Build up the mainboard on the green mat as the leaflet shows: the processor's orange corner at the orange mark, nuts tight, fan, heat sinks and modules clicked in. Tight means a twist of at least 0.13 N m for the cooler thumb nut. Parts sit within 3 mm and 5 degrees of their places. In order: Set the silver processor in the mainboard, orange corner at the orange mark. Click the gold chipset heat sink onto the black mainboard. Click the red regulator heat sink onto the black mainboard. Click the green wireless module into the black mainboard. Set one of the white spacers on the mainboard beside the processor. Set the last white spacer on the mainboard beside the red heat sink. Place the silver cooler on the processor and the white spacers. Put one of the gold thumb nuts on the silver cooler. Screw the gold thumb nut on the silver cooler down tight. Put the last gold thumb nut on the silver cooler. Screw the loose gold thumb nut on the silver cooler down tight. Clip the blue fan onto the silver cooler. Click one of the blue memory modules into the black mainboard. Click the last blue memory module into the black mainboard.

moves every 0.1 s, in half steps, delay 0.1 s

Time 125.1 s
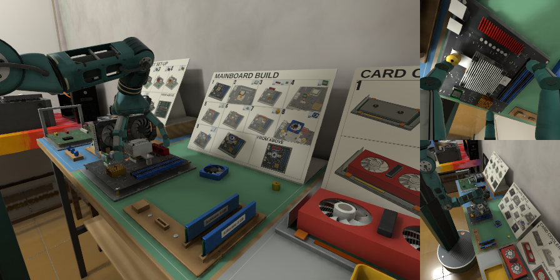C517 R448549395506600493572491431146t500419653i570541652m429541652e412497339

R523498524
R528498515t500503501
R531500507t500506501
R527500505t500507502
R516500512t500508502
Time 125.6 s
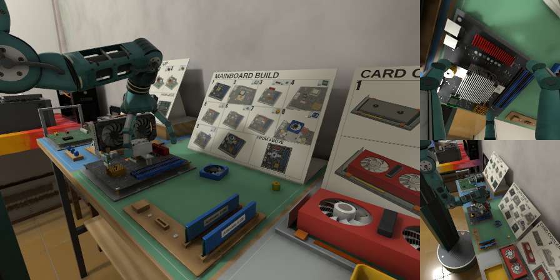C517 R453549400506600494571491431148t500416651i570541652m429541652e416496343

R474498515t500503501
R438500505t500499500
R452500467
R488500435
R513500452t500499500
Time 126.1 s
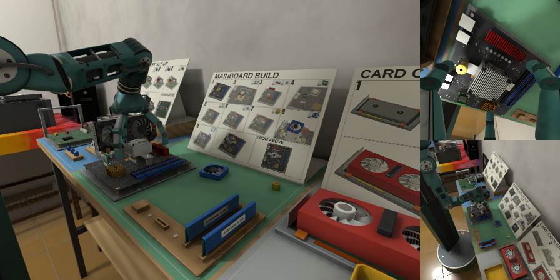C517 R446549397506600493571491430146t500419653i570541652m429541652e413497341

R515500494
R511500523
R505502530
R511500529
R523498524
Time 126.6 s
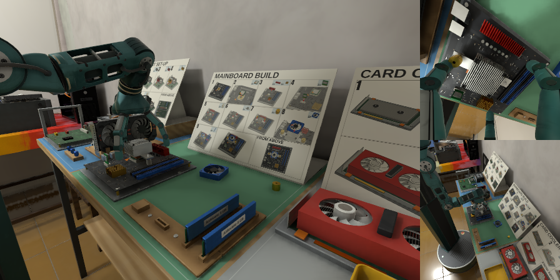C517 R448550396505600493572491431147t500417652i570541652m429541652e412497340

R530498513
R531500505t500505501
R529500507t500507502
R516500514t500508502
R474500515
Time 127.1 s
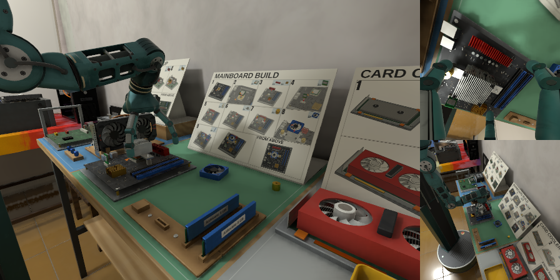C517 R454549400506600494571491430146t500418652i570541652m429541652e417496344

R436500505t500500501
R452500467t500498500
R490500435
R513500454
R516500496
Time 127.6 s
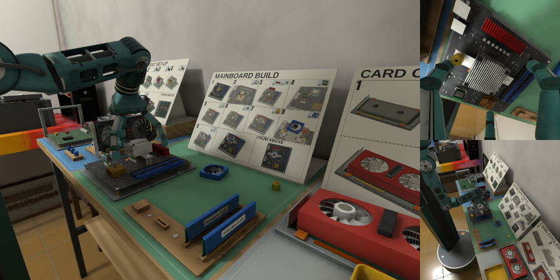C517 R447549393506600494571491430146t500419653i570541652m429541652e411497338

R511500523
R505500528
R511500527
R523500526
R530498515
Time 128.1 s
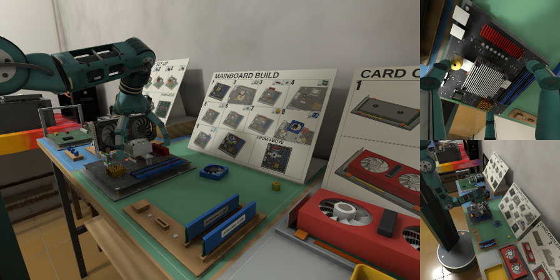C517 R449550397506600493572491432148t500415652i570541652m429541652e413497341

R533500506t500505501
R529500507t500507502
R516500512t500508502
R474498515t500503501
R436500505t500499500
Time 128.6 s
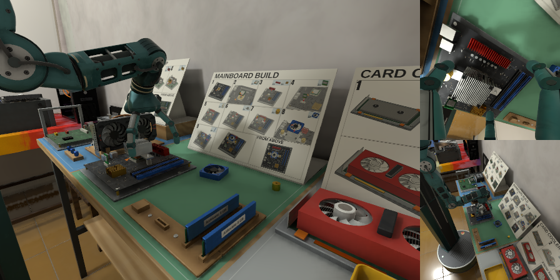C517 R454549401506600494571491430145t500420653i570541652m429541652e418496345

R452500467
R490500435
R513500454
R514500496
R511500523
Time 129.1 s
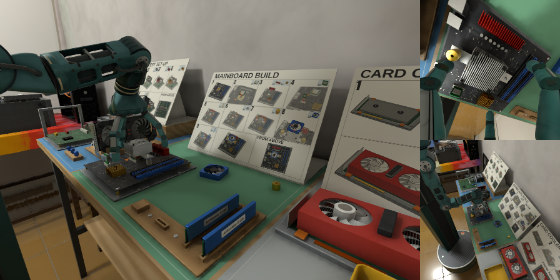C517 R448549393506600494571491430146t500419653i570541652m429541652e410497337

R507500527
R511500527
R521500526
R530500515
R533500506
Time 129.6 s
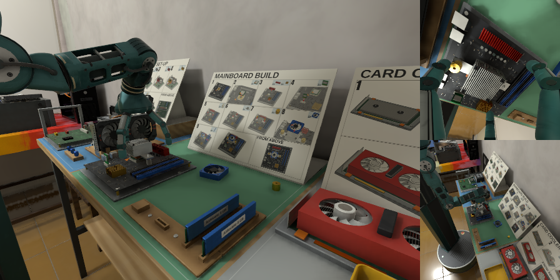C517 R449549398506600494572491431148t500415651i570541652m429541652e414496342

R529500507t500507502
R516500512t500508502
R474498515t500504501
R436500507t500500501
R452500467t500498500
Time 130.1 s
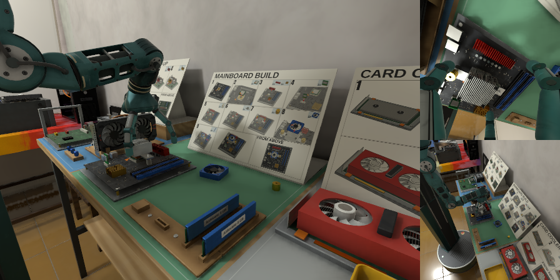C517 R450549401506600493571491430145t500421653i570541652m429541652e417496345

R488500433
R508500445
R505500477
hold
hold
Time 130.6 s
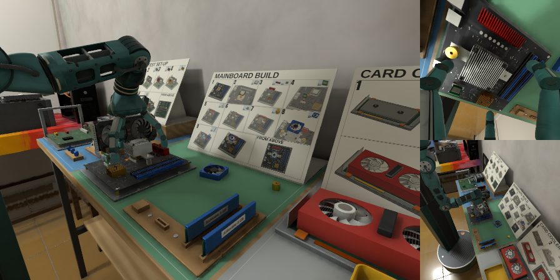C517 R447549392506600494571492430146t500419653i570541652m429541652e410497337

hold
hold
R505500509
R510500521
R511500527
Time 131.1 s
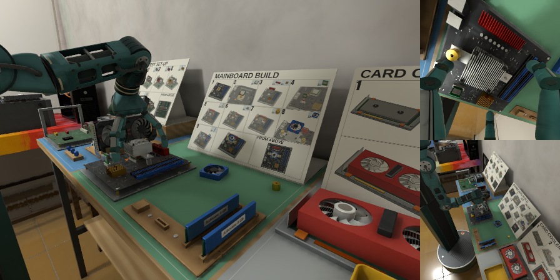C517 R448549393506600494571491430146t500419653i570541652m429541652e410497337

R507502525
R513500527
R521498522
R527500511t500503501
R531500505t500505501
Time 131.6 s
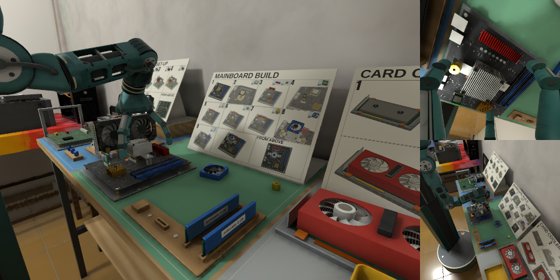C517 R449550399506600493572491431148t500415651i570541652m429541652e414496342

R527500507t500507502
R516500512t500507502
R474500515t500502500
R436500505t500499500
R452500467
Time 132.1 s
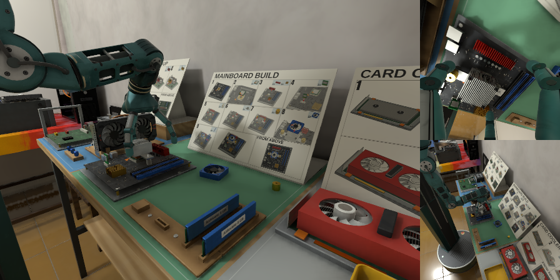C517 R450550402506600493571491430145t500421653i570541652m429541652e417496345

R490498435t500498500
R513500454
R516500496
R511500523
R505500528
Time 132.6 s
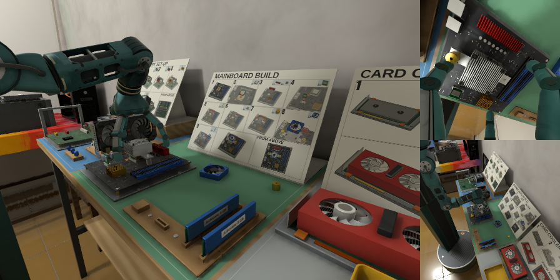C517 R448549394506600494571491430146t500419653i570541652m429541652e411497338

R513500529
R523500524
R528500513
R531500505t500505501
R527500507t500506502
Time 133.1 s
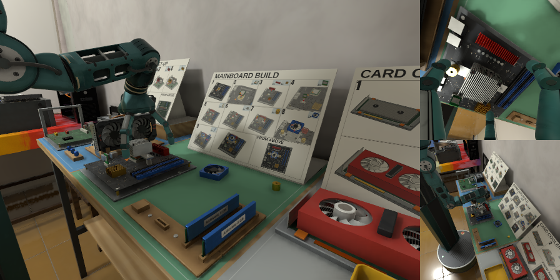C517 R452550399506600494572491431148t500414651i570541652m429541652e415496343

R516500512t500507502
R474498515t500502501
R436500507t500499500
R452500467
R490500435
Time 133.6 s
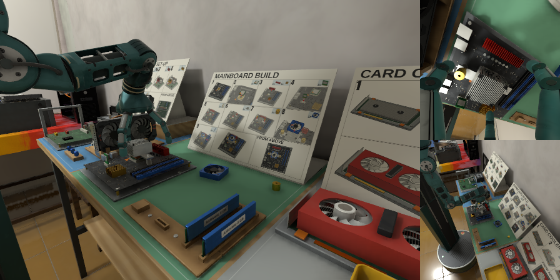C517 R447550401506600493571491430146t500420653i570541652m429541652e415496343

R513500454
R514500496
R511500523
R507500527
R513498529
